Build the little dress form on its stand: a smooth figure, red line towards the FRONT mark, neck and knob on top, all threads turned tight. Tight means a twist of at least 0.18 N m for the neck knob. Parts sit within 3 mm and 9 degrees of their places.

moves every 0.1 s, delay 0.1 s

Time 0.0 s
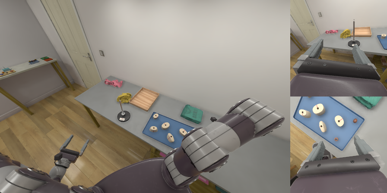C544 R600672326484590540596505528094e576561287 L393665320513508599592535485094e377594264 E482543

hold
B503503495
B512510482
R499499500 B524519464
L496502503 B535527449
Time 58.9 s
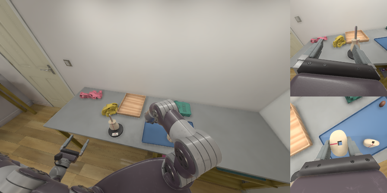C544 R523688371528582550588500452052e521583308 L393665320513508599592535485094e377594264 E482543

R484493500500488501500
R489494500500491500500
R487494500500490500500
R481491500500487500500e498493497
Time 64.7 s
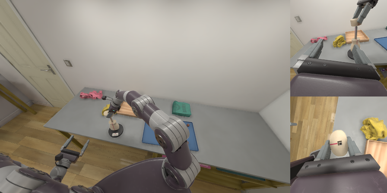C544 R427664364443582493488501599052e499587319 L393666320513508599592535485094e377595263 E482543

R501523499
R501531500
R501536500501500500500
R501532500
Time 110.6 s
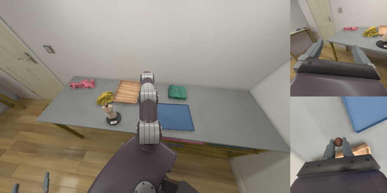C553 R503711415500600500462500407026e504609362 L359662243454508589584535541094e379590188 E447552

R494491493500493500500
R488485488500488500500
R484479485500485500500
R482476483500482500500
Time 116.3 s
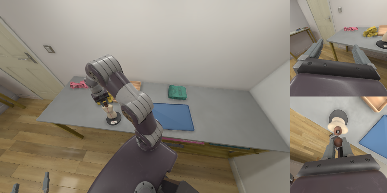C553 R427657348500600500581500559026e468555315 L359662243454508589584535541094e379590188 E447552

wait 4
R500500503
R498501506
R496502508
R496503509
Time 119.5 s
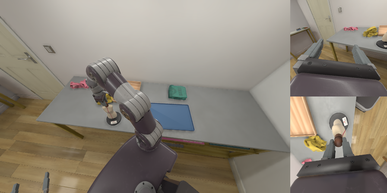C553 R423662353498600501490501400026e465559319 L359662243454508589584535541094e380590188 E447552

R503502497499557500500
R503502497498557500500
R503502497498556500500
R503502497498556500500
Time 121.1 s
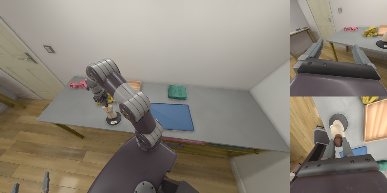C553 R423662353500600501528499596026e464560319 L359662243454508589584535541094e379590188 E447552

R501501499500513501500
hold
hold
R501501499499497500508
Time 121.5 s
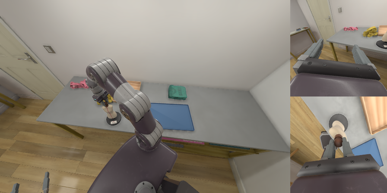C553 R424662353500600501546499589026e464560319 L359662243454508589584535541094e379590188 E447552

R501501499500491500500
R501501499500473500500
R502499500500455500500
R502499500500446500500
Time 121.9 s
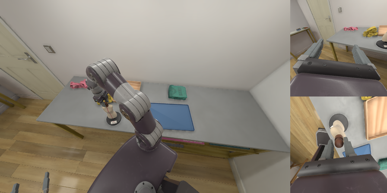C553 R424663353500600500520500598034e464560319 L359662243454508589584535541094e379590188 E447552

R502499500500444500500
R501500500500444500500
R501500500500444500500
R501499500500445500500
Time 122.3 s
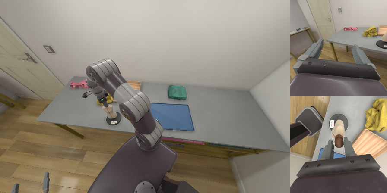C553 R424663353500600500441500581034e464560319 L359662243454508589584535541094e379590188 E447552

R501499500500445500500
R501499500501444500500
R502500500501444500500
R502500500500444500500
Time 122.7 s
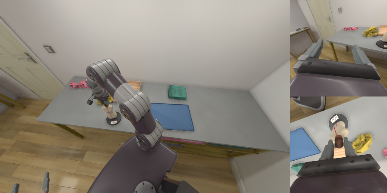C553 R424662353499600501401499511034e464560319 L359662243454508589584535541094e379590188 E447552

R501499500500445499500
R501499500500445500500
R501500500500444500500
R502500500500444500500
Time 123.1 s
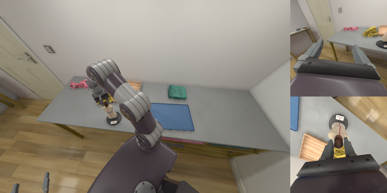C553 R424663353499600500424499435034e465560319 L359662243454508589584535541094e379590188 E447552

R501499500500444500500
R501499500501444500500
R501499500501445500500
R502499500500445500500
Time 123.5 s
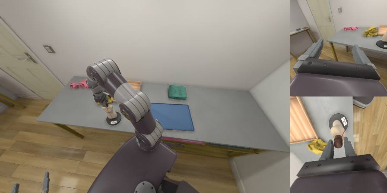C553 R424663353499600500498500400034e465560319 L359662243454508589584535541094e379590188 E447552

R502500500500444500500
R502500500501444500500
R501499500501444500500
R501499500501444500500
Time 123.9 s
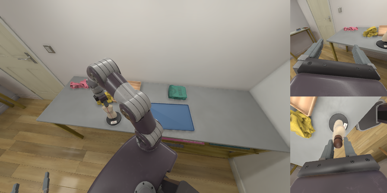C553 R424663353499600500572500431034e465560319 L359662243454508589584535541094e379590188 E447552

R501499500500445500500
R502499499500445499500
R502500500501444500500
R501500500500444500500
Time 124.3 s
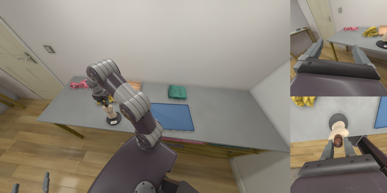C553 R424663353500600500600500506034e464560319 L359662243454508589584535541094e379590188 E447552

R501499500500449500491
R501499500500470500500
R501499500500497500500
R501499500500525500500
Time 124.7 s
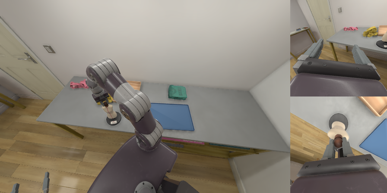C553 R424663353500600500581500559026e464560319 L359662243454508589584535541094e379590188 E447552

R501499500500545501500
R501499500500554501500
R502499500500556500500
R502499500500556500500
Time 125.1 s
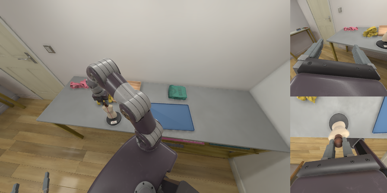C553 R424663353500600500600500498026e465560319 L359662243454508589584535541094e379590188 E447552

R502499500500556500500
R503499500500556500500
R503499500499556500500
R503499500499555501500
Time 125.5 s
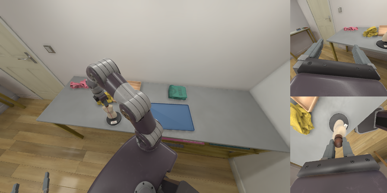C553 R424663353499600500566501425026e465560319 L359662243454508589584535541094e380590188 E447552

R504499499500555500500
R504499499500556500500
R504500499499556500500
R504500498499556500500
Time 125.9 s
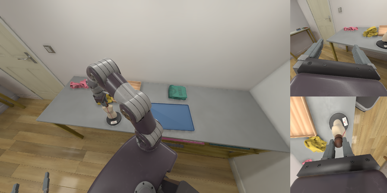C553 R424663353499600501489501401027e465560319 L360662243454508589584535541094e380590188 E447552

R503500498499556500500
R502500498499555500500
R502500499499555500500
R502500499499556500500
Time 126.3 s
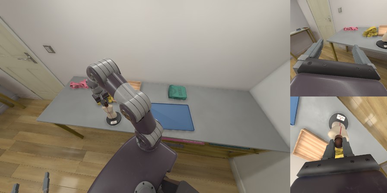C553 R424663353499600501420500441026e465560319 L359662243454508589584535541094e379590188 E447552

R502500499499556500500
R502500499499556500500
R502500499499555501500
R502500499500555501500
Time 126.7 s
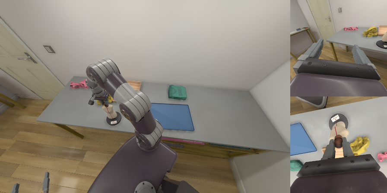C553 R424663353500600501402500520026e465560319 L359662243454508589584535541094e379590188 E447552

R503500499500556500500
R503500499499556500500
R503500499499555500500
R503500499500556500500
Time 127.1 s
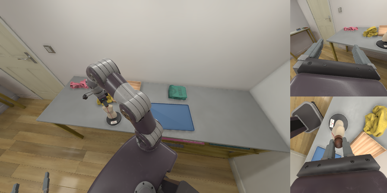C553 R424663353500600501448499585026e465560319 L359662243454508589584535541094e380590188 E447552

R503500499500556500500
R503500498499555500500
R503500498499552500500
R503500498500533500500
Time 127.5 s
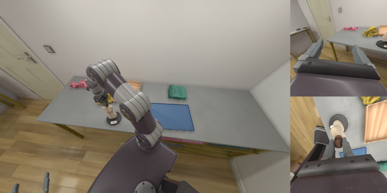C553 R424663353500600500527500596026e465560319 L359662243454508589584535541094e380590188 E447552

R503500498500512500500
hold
hold
R503500498499497500508
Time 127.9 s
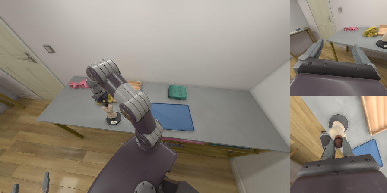C553 R424663353500600501546499589026e465560319 L359662243454508589584535541094e380590188 E447552

R503500498499490499500
R501499500500472500500
R500499501500455500500
R501499501500446500500
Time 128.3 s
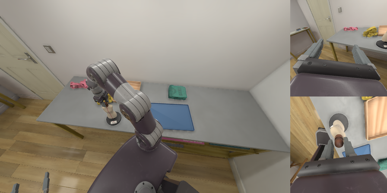C553 R424663353500600500519500598034e464560319 L359662243454508589584535541094e379590188 E447552

R501499501500444500500
R501499500500444500500
R501499500501445500500
R502500500501444500500
